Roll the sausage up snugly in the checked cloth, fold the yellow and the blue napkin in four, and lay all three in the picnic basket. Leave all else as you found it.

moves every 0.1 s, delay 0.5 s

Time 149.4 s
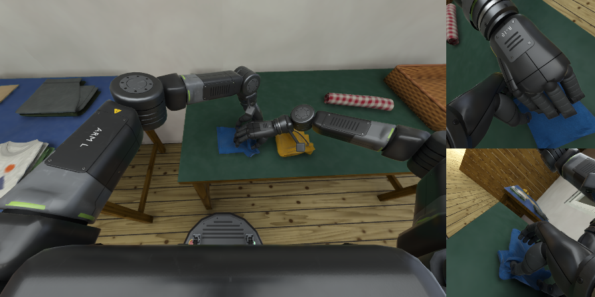C559 R522627327461592501408461498055t515512624i521581625m504581626r488582622l472584610e616569281 L523627349462593500407462497055t515488624i520418625m504417625r487419621l473416610e455557310 E500554

Rt503491500
hold
Lm500500501
Rt502490500 Lm499500500
hold
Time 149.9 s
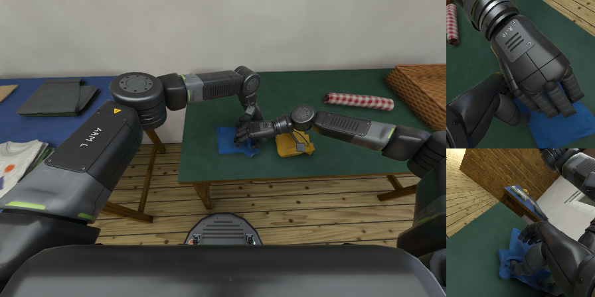C559 R522627327461592500408461497054t515512622i521581625m504581626r488582622l472584610e616569281 L523627349462593500407462497055t515488624i521419625m504418625r487419621l473416610e455557310 E500554

Rt502491500
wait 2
R499504499t502492501 Lm501500500e501507499
Lm501501500
R499497498 L498497499e501507500
R499485498t502493501 L498484499e498505500
R503474499499502500500 L497473498500498500500e491500501
R509467501499505497500t500499500 L493467497501495497500i500503500
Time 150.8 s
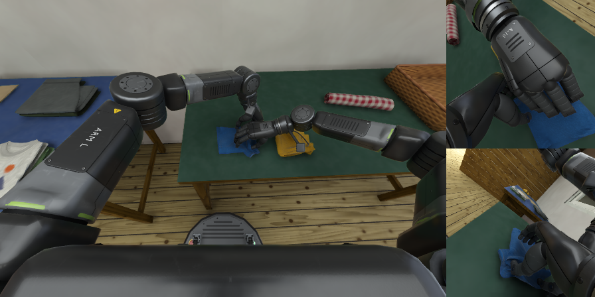C559 R522627327461592500408461497053t515513621i521581625m504581626r488582622l472584610e616569281 L523627348462593500407462497054t515488624i521419625m504418625r487419621l473416610e455558310 E500554

R517473501498509493500t498504501 L490473495502490494500i500507500m499500500
R522484502497513491500t498505502 L487484495503487491500i500508500
R525493503497515489500 L486494495503484489500
R527497505497516489500t499503501 L485498495503484488500
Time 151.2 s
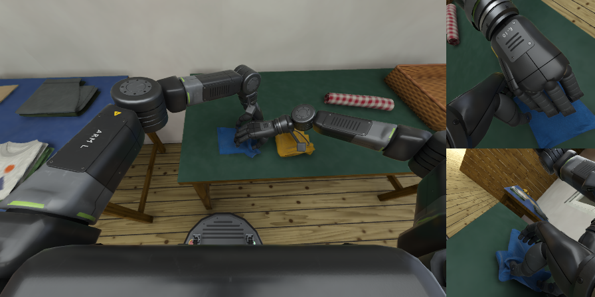C559 R522624326461592500408461498059t517507623i521581625m504581626r488582622l472584610e617566279 L522624348462592499408462497058t515488624i521411626m505419625r487419621l473416610e453560310 E500554

R528497505497516488500e509477488 L485498494503484489500
R529498504497516488500e508478488 L484498494503484489500
R528497504497516488500e506480490 L485498494503483489500
R527498504496516489500e505484491 L486499494503483488500
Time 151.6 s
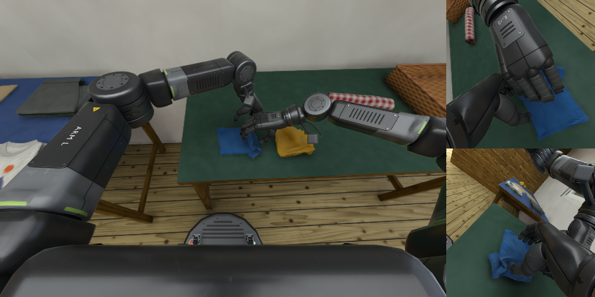C559 R530616327470595502405470512056t516510624i521581625m504581626r488582622l472584610e622557275 L519615347471596498406471483055t515488624i521418626m504419625r487419621l473416610e439557310 E500554

R525498504497517490500 L488499494503483490500
R522499504498518493500 L490500495502482493500
R519499503499519496500 L493500495502481496500
R517499503499519498500 L495499495501480499500
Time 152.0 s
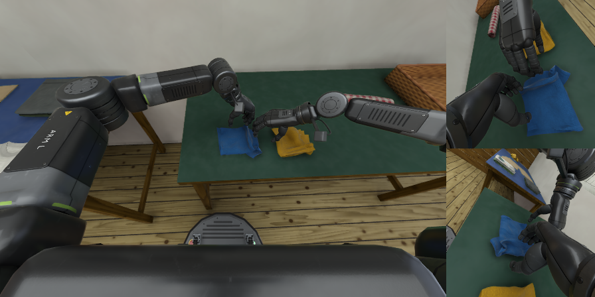C559 R542615329486599503407486534054t515512625i521581625m504581626r488582622l472584610e626549270 L514615345487599497409487460054t515488624i521419626m504419625r487418621l473416610e424560308 E500554

R516499503499520499500 L496499495500480500500
R514500503500520500500 L497499496500480500500e505500502
R513500502500520500500 L497500496500480500500e507501503
R513500502500520500500e503499492 L497500496500479500500e509502503
